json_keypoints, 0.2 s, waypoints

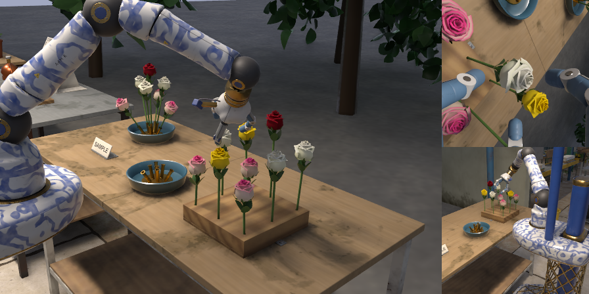R 562 -196 220, 34 59 -73, 80 24 56, 74, tips 0 -45 147, 39 22 147, -39 22 147. Base. Camera -237 -1074 611, 62 70 -35, 75 -66 2
{"arm": {"points": [521.3, -266.5, 308.1, 524.7, -206.7, 194.1, 599.3, -184.5, 246.5], "thumb": [0.0, -45.4, 146.5], "index": [38.8, 22.2, 146.8], "middle": [-38.8, 22.2, 146.8]}, "base": [0.0, 0.0, 0.000]}

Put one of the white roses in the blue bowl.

{"arm": {"points": [540.6, -237.4, 272.8, 546.4, -178.0, 159.7, 616.4, -156.8, 208.8], "thumb": [0.0, -42.4, 146.5], "index": [35.8, 20.7, 146.8], "middle": [-35.8, 20.7, 146.8]}, "base": [0.4, -0.4, 0.001]}
